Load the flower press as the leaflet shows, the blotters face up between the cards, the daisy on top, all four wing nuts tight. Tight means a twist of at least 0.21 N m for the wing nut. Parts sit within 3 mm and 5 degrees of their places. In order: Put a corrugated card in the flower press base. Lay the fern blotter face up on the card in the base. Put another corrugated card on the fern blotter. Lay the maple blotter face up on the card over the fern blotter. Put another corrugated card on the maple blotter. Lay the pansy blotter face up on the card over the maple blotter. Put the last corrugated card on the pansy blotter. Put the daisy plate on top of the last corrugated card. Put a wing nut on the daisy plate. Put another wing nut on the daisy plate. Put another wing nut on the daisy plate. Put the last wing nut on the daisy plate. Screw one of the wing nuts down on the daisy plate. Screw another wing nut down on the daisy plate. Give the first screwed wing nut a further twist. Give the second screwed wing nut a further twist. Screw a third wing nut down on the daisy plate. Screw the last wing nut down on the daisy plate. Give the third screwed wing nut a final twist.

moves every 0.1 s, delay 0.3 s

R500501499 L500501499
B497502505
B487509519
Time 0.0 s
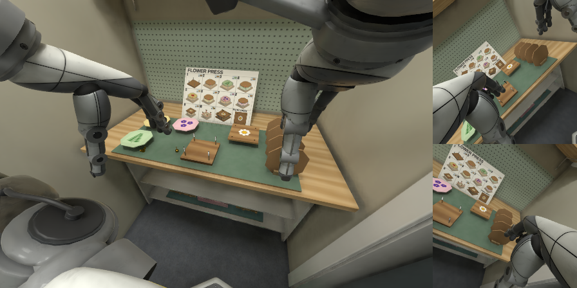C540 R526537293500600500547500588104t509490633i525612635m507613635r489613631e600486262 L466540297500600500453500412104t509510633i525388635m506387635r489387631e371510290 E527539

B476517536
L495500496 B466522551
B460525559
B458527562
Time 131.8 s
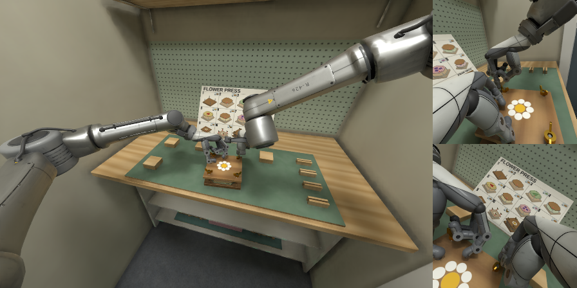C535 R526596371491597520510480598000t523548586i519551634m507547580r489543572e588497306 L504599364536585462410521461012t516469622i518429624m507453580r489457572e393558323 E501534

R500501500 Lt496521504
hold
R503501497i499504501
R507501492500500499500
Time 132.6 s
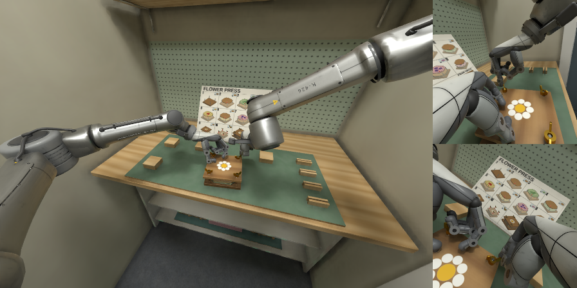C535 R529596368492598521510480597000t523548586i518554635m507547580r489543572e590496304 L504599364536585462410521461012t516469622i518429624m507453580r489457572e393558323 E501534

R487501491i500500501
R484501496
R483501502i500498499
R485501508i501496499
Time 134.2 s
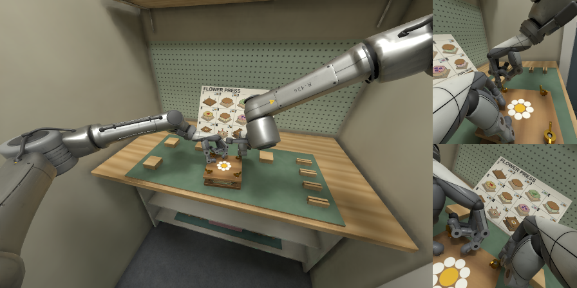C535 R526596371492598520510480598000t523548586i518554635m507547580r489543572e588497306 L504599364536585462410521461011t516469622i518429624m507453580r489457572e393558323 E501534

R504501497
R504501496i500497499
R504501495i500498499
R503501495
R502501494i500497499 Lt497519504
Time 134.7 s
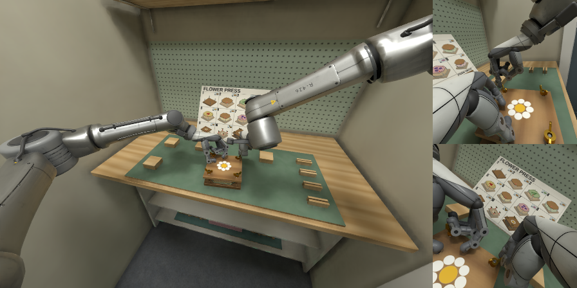C535 R527596370492598520510480598000t523548586i518555635m507547580r489543572e589497305 L504599364536585462410521461011t516469622i518429624m507453580r489457572e393558323 E501534

R501501494i501495499
R500501494
R499501494i501495498
R498501494i501495498
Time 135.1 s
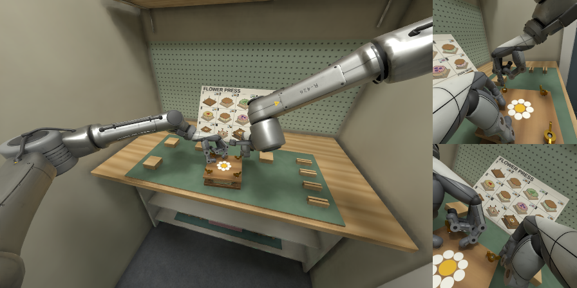C535 R528596368492598521510480598000t523548586i518556636m507547580r489543572e590497304 L504599364536585462410521461011t516469622i518429624m507453580r489457572e393558322 E501534

R497501494i500497499
R496501494
R496501495
R495501496
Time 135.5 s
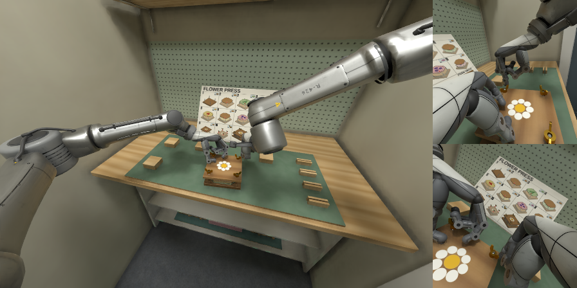C535 R528596365492598521510480598000t523548587i519550634m507547580r489543572e590496304 L503599364536585462410521461012t516469622i518429624m507453580r489457572e393558322 E501534

R494501497
R493501497
R493501498 Lt497518504
R493501499
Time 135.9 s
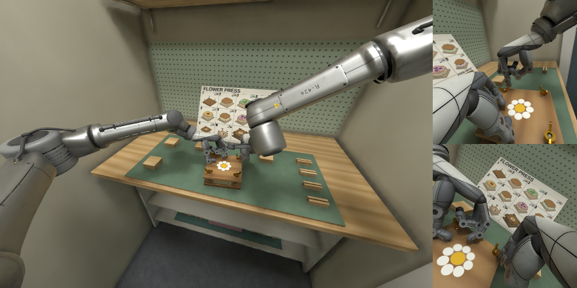C535 R526596364492598521510480597000t523548587i519552634m507547580r489543572e589496305 L503599364536585462410521461012t516469622i518429624m507453580r489457572e393558323 E501534

R493501500
R493501501e492499502
R494501502i500499500e492499502
R494501504e494500502
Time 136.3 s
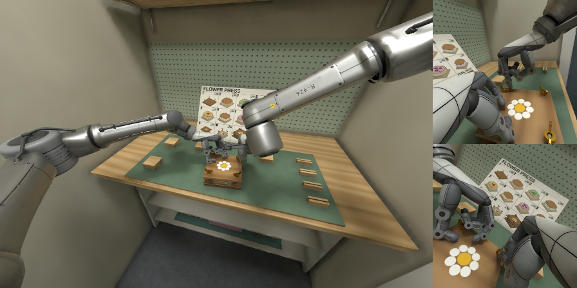C535 R524596363492598521510480598000t523548587i519551634m507547580r489543572e587496306 L503599364536585462410521461011t516469622i518429624m507453580r489457572e393558323 E501534

R495501505i500501500
R495501505
R496501505
R497501506
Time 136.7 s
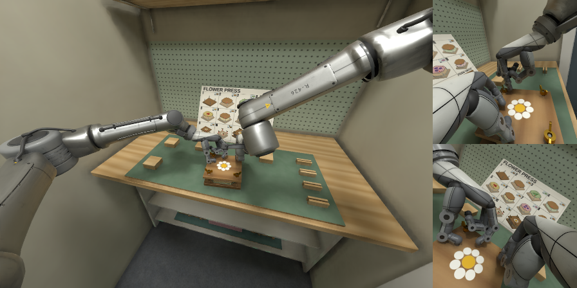C535 R522596364492598520510480598000t523548587i519548633m507547580r489543572e584496306 L503599364536585462410521461011t516469622i518429624m507453580r489457572e393558323 E501534

R499502507
R500502506i499504502
R501502506i499505502
R501502506i499506502
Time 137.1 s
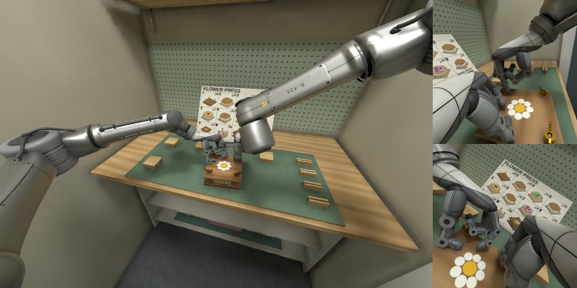C535 R520596366492598520510480598000t523548586i520546632m507547580r489543572e583496307 L503599364536585463410521461011t517469622i518429624m507453580r489457572e393558323 E501534

R503501506i498508502
R503501506i499506502
R504501506i499507502
R500501500i498508502 L500501500500500500500
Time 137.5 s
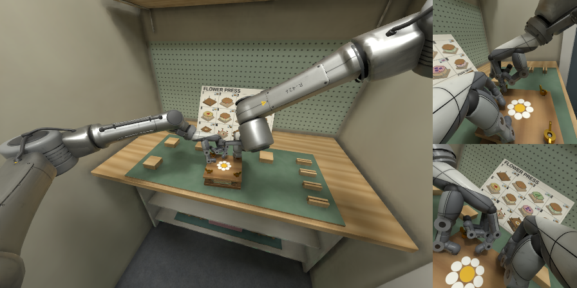C535 R521596368492598520510481598000t522547587i520546633m507547580r489543572e584497308 L504599364536585463410521461011t517469622i518429624m507453580r489457572e393558323 E501534

R498501499
Ri498508502
Ri499504501 Lt498509501
Ri500502501 Lt499507501
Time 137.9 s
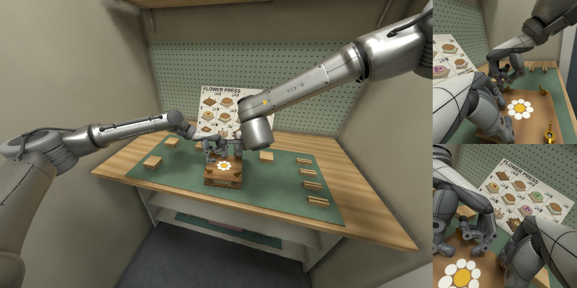C535 R521596369492598520510481598000t522547587i519550634m507547580r489543572e584497307 L504598364536586462410520461018t515476624i518429624m507453580r489457572e393557323 E501534

Lt499506501
Lt499504501
Ri499500500 L499506498t499503501
Ri500499500 L499508498t500502500
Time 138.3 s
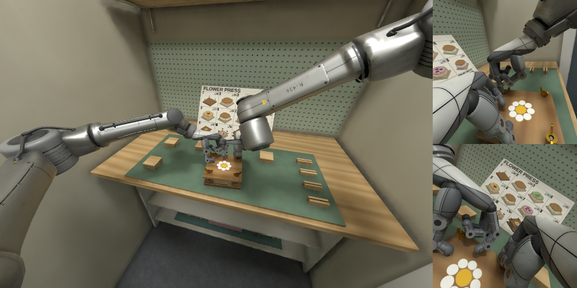C535 R521596369492598520510480598000t523548587i519552635m507547580r489543572e584497307 L504598364536585463410521461019t515476624i518429624m507453580r489457572e393558322 E501534

R501502502 L500509498t500501500
R504502505 L500510498t500500501
R507501505 Lt500499501
R509501504
R510501502 Lt500500502
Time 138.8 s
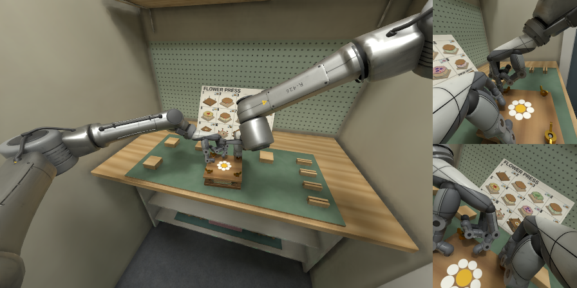C535 R522596370492598520510480598000t523548586i519550634m507547580r489543572e585497308 L503599364536586463410520461017t516474622i518429624m507453580r489457572e393558323 E501534

R511501500i499503501 L502508499t500500502
R508501499i499504501 Lt500499502
R505501499i499503501
Ri500501500 Lt500499502
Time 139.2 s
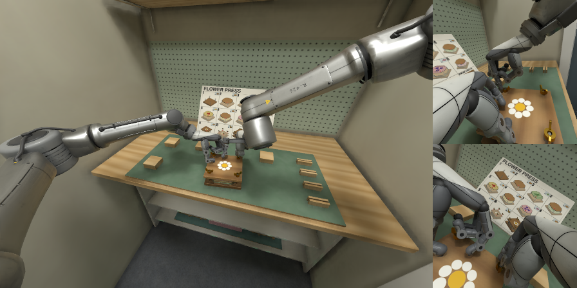C535 R525596371492598520510480598000t523548586i519549633m507547580r489543572e588498307 L503599364536586463410520461014t516472622i518429624m507453580r489457572e393558323 E501534

Ri499501501
hold
Ri499500500
Ri500499500
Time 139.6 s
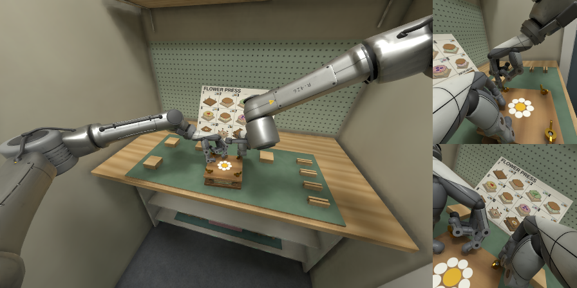C535 R526596371492598520510480598000t523548586i519552635m507547580r489543572e588498306 L503599364536586463410520461012t516469622i518429624m507453580r489457572e393558322 E501534

R505501497501500501500i500498499 L502509498
R508501495i500499500
R509502493 L502510498
R507502491i500496499 L502511498
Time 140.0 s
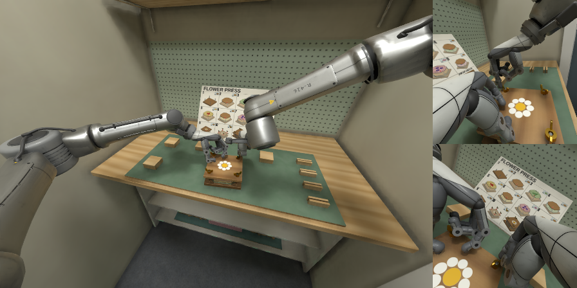C535 R526596370492597521510480597000t523548586i518553635m507547580r489543572e589498306 L503599365536586463410520461011t516469622i518429624m507453580r489457572e393558322 E501534

R504502489i500498499
R502501489i500496498
R499501489i501495498
R496501490i501494498 Lt499503503
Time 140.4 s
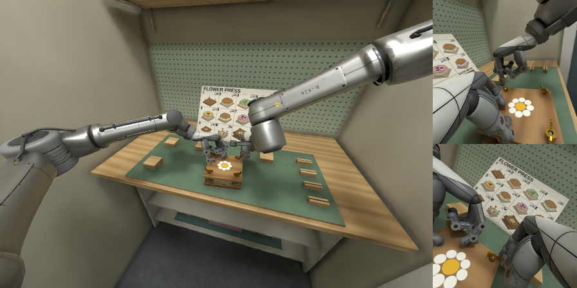C535 R529596367491597522510479597000t523548586i518556636m507547580r489543572e592497305 L503599365536586463410520461011t517468622i518429624m507453580r489457572e393558323 E501534

R493502491
R491501493i501495498
R490501497e488497503 Lt499503503
R489501500i500497499
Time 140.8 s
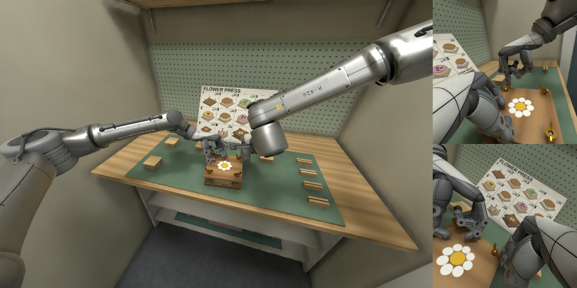C535 R527596363491597522510479597000t523548586i518553635m507547580r489543572e591497305 L503599365536586463410520461011t517468622i518429624m507453580r489457572e393558323 E501534

Ri499502501 Lt499503503
Ri500499500
Ri500501500 Lt499504503
Ri499502501
